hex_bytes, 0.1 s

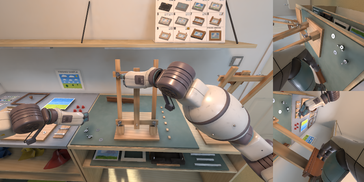R 0 212 495, 1 26 96, -100 2 1, 52, tips 22 21 153, 34 93 155, 9 93 154. L -329 444 479, -19 52 83, -97 -22 -9, 25, tips 21 -26 153, 22 -90 154, 9 -55 93. Base. Head 0 30. Camera 1443, 0 50 87, 100 0 0

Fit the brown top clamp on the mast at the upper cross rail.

7FD80181E800800800B12800800800800800800800800800800800800800800800C9A800800800800800800800800800800800800800800
